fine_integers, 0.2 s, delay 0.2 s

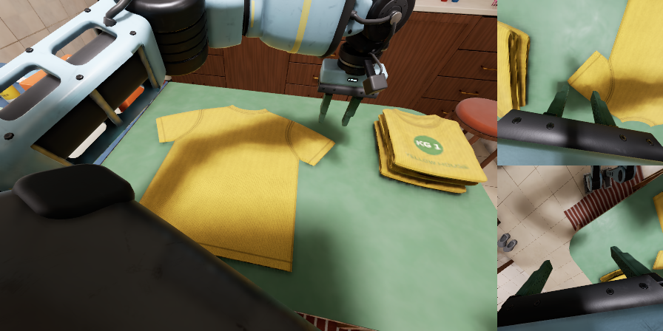R 373 -289 252, 0 0 -100, 0 100 0, 110. L 630 74 94, 0 -1 -100, -33 94 -1, 42. Base. Head 32 52. Camera 203 40 401, 52 33 -79, 53 -85 0
37281,-28860,25236,-2,31406,-5,11000,63021,7397,9395,5250,-30968,106,4191,0,0,0,5588,9063

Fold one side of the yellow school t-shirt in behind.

37272,-28852,25240,-2,31407,-1,11000,63898,7141,6375,5567,-30953,101,4191,-14,-2,1,5567,9062
